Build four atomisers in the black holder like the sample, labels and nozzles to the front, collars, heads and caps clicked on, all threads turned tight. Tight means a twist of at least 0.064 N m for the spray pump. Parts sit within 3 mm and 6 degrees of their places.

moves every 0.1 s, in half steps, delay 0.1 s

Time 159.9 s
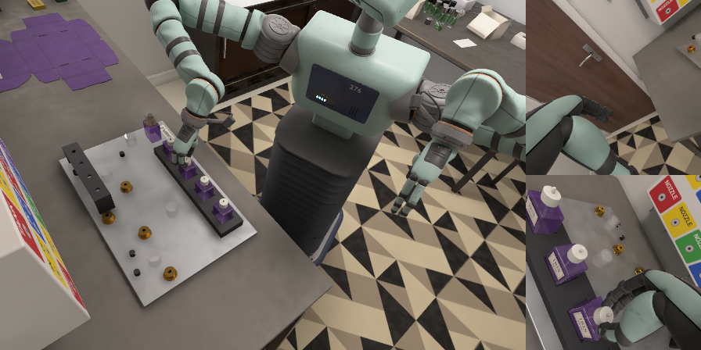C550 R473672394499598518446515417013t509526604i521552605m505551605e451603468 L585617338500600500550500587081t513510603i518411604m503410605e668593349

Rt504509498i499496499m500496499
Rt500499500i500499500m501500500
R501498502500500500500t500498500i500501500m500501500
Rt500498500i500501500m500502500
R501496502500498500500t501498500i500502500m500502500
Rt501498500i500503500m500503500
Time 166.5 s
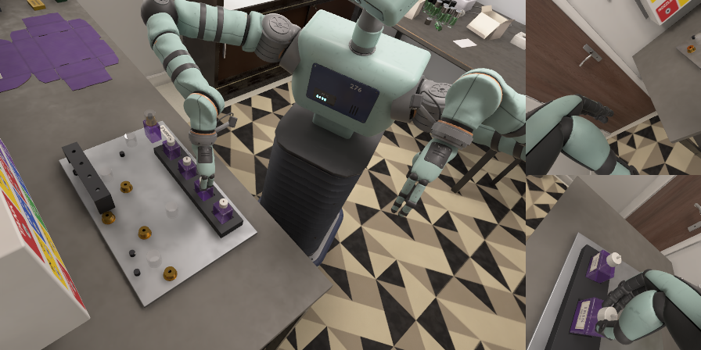C550 R486672377490598515498515401014t512526605i520552605m505552605e451605453 L585617338500600500550500587081t513510603i518411604m503410605e668593349

R498496501499610498500e517482439
R498496501500610500500
R498496501501610502500
R498496504501604502500
R498496504501566502500
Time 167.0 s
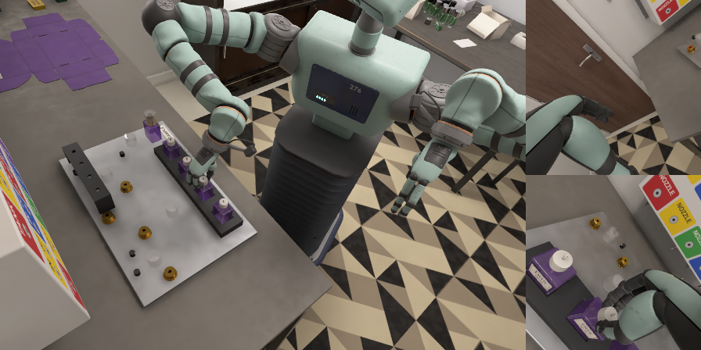C550 R486672377508598516415515449014t512526605i520552605m505552605e457599436 L585617338500600500550500587081t513510603i518411604m503410605e668593349

hold
hold
hold
hold
hold
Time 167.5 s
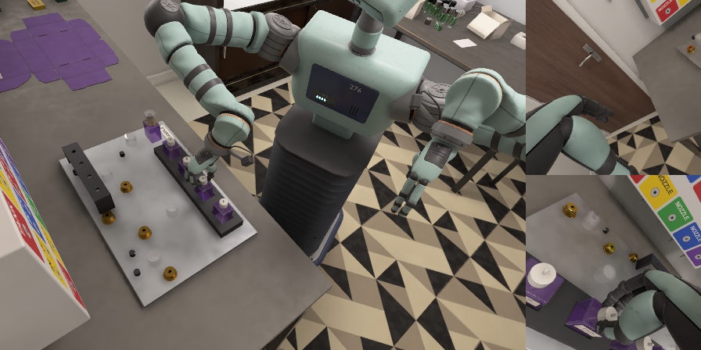C550 R486672377509598515410515458014t512526605i520552605m505552605e458598434 L585617338500600500550500587081t513510603i518411604m503410605e668593349

Rt502510497i499495499m500495498
Rt501504499i500498499m500498499
R502496503500498500500t500499500i500501500m500501500
R502496503500490500500t500499500i500501500m500501500
R503498501500452500500t500498500i500502500m500502500
R503498501500412500500t500498500i500502500m500502500
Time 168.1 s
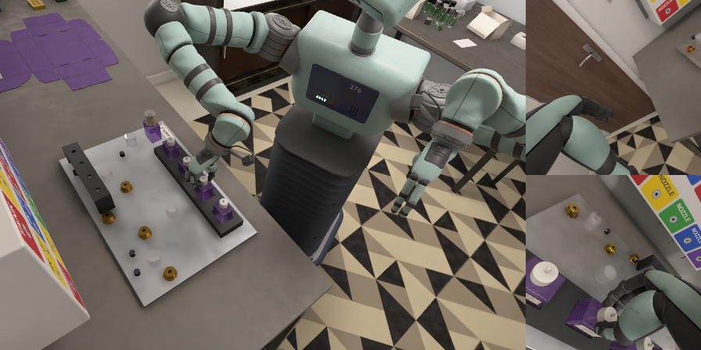C550 R486672377509598516412515455017t513524605i520553605m506554606e458598435 L585617338500600500550500587081t513510603i518411604m503410605e668593349

R502496503500396500500t500495500i500505500m500505500
R502498503499392498500
R504498502499390498500t500497500e481516565
R504498502497390499500
R504498502497390499500i500501500
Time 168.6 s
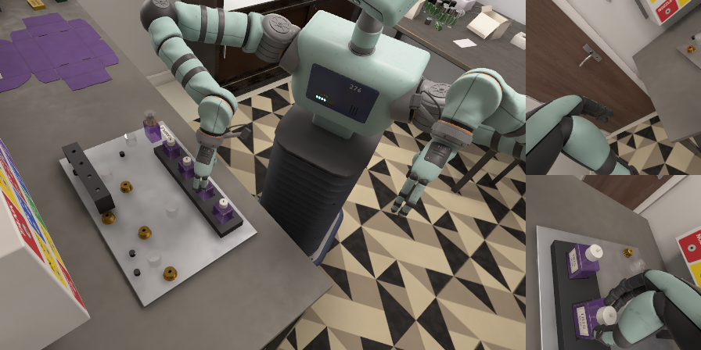C550 R486672377491598516493516401027t513519605i520559605m506559606e451605454 L585617338500600500550500587081t513510603i518411604m503410605e668593349

R503498505500390500500
R501496506500390500500
R502496503499390498500
R502498503499392498500
R500498504500390500500
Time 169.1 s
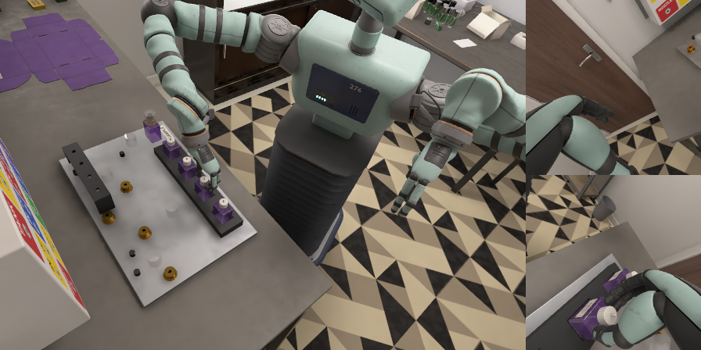C550 R486672378482598502575515436028t512519605i520559605m506559606e450609456 L585617338500600500550500587081t513510603i518411604m503410605e668593349

R500496504500390500500
R502496503500390500500
R500498504500390500500e518512433
R500498504500398500500
R499496503501438502500
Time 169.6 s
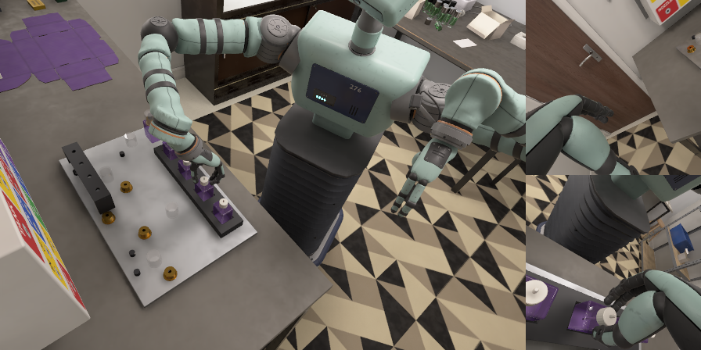C550 R486672378492598484590514540028t512519605i520559605m506559606e453615441 L585617338500600500550500587081t513510603i518411604m503410605e669593349

R499498503501478502500
hold
hold
Rt500504500i500497500m500496500
Rt500506500i500495500m500494500
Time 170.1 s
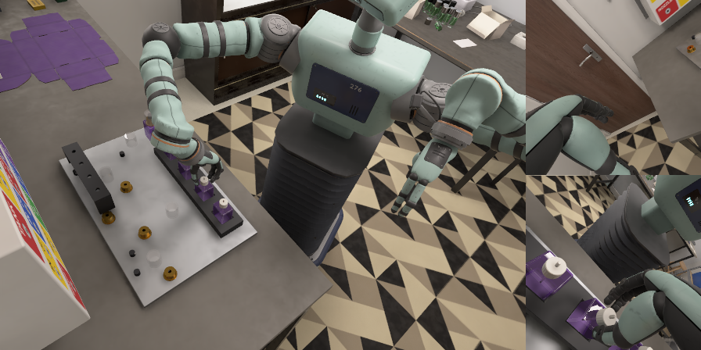C550 R486672378495598483581514557028t512519605i520559605m506559606e454615439 L585617338500600500550500587081t513510603i518411604m503410605e669593349

Rt500506500m500494500
Rt500505500i500495500m500494500
Rt500501500i500495500
Ri500495500m500499499
Ri500495500
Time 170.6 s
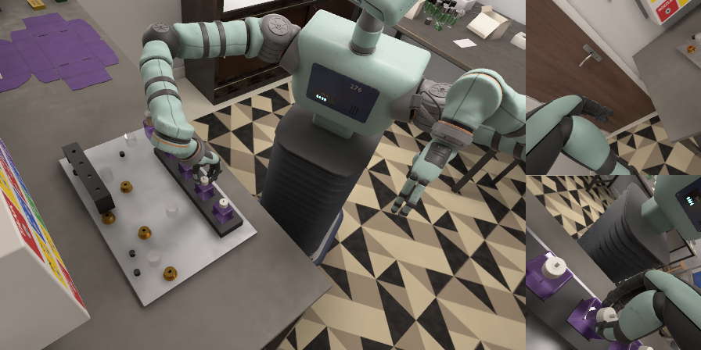C550 R486672378494598483581514556017t513524605i520553605m506553606e454615439 L585617338500600500550500587081t513510603i518411604m503410605e669593349

Rt500506499i499499500m500496499
Rt501511497i499497498m499494498
Rt501513496i499496498m499493498
R501498502500508500500
R503498501500546500500
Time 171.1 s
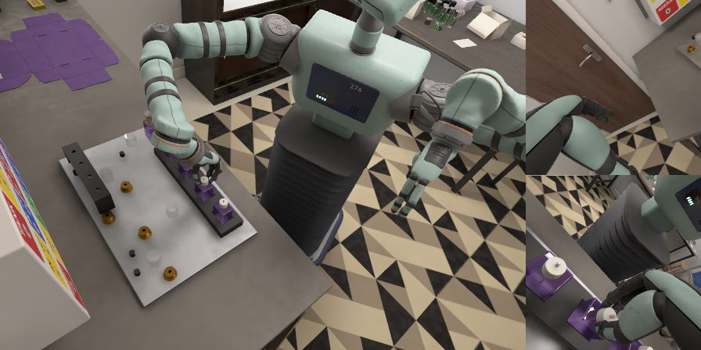C550 R486672378494598484582514556014t513525605i520551605m505552606e454615439 L585617338500600500550500587081t513510603i518411604m503410605e669593349

R503496501500586500500
R503496501498606501500i499495498
R502498499498610501500t501513497i499494498m500493497e488476554
R502498499500610500500t501514496m500492497
R501496497500610500500t501515496i498493498
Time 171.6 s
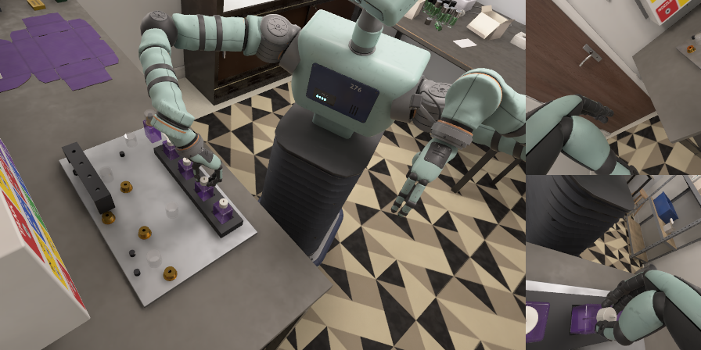C550 R486672377483598494596515475014t513525605i521551605m505552606e450611452 L585617338500600500550500587081t513510603i518411604m503410605e669593349

R501496497499610498500
R500496500497608499500
R498498501498608501500
R500498500500610500500
R499498498499612498500
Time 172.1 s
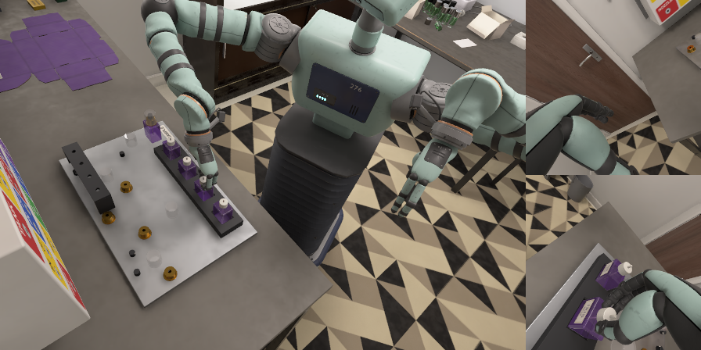C550 R486672377486598512528515405014t512525605i520551605m505552606e451605455 L585617338500600500550500587081t513510603i518411604m503410605e669593349

R497496499497612499500
R496496500498610501500
R497498502500610500500
R499498503500610500500e531470423
R499496503501602502500
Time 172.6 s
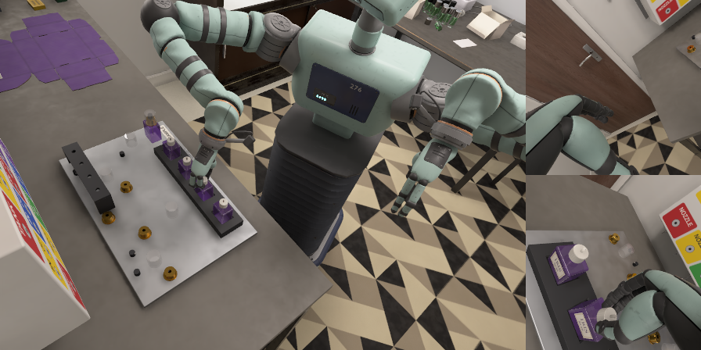C550 R486672377501598517441515421014t512525605i520551605m505552606e454602444 L585617338500600500550500587081t513510603i518411604m503410605e668593349

R499496503501564502500
R499496503500524500500
hold
hold
hold
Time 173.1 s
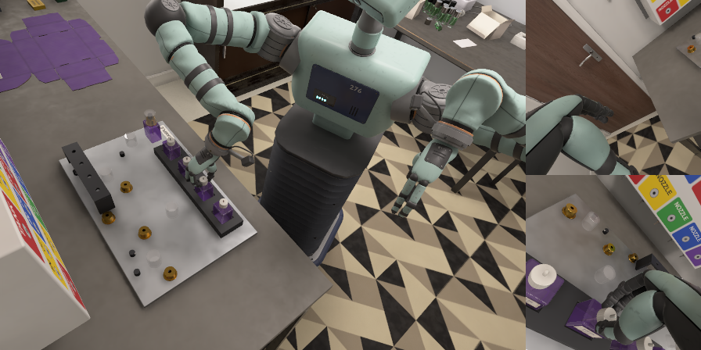C550 R486672377509599515410514458014t512525605i520551605m505552606e459597434 L585617338500600500550500587081t513510603i518411604m503410605e668593349

hold
Rt500507498i500497499m500496498
Rt499500500i500499500m500499500
R502498503502498499500t500499500i500501500m500501500
R502496503500490500500t500499500i500502500m500502500
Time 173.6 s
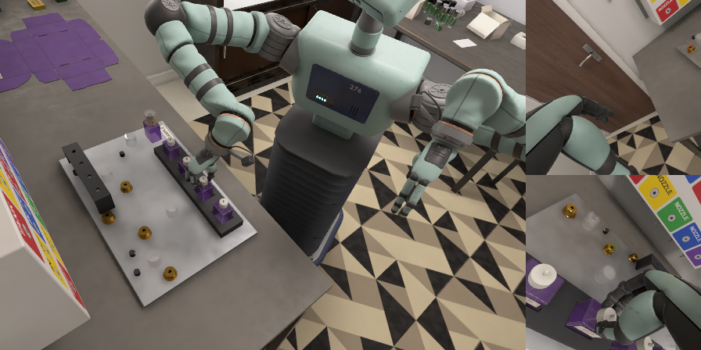C550 R486672377509598515410514458016t512524605i520552605m505552606e459597434 L585617338500600500550500587081t513510603i518411604m503410605e668593349

R503496501500452500500t500499500i500503500m500502500
R503498501500412500500t500498500i500503500m500503500
R502498503500394500500t500494499i500506500m500506499
R502498503500392500500t501496499
R502498503499390498500t501498500
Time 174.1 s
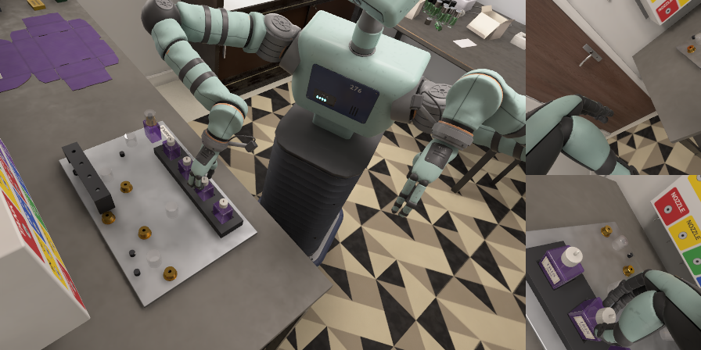C550 R486672377498598518454515412025t512520605i520557605m505558606e452604448 L585617338500600500550500587081t513510603i518411604m503410605e669593349

R502498503499390498500i500501500m500501500
R504496502497390499500t500501500
R505496504499390498500
R502498503500390500500
R499496503499392498500
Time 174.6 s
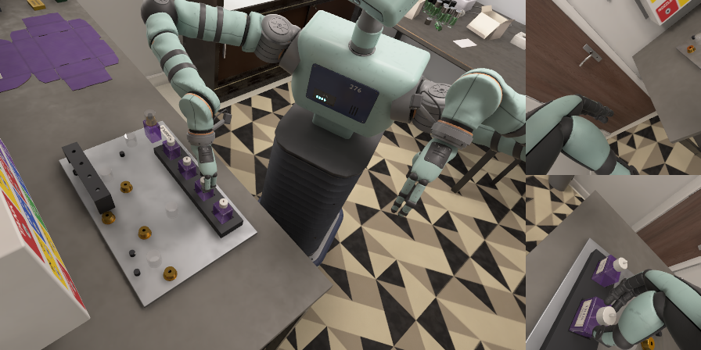C550 R487672377483598508552516416028t513519604i520559605m505560605e450607457 L585617338500600500550500587081t513510603i518411604m503410605e668593349

R500498504499392498500e501522474
R503498505500390500500
R502496503500390500500
R500496504499390498500
R499498505500390500500
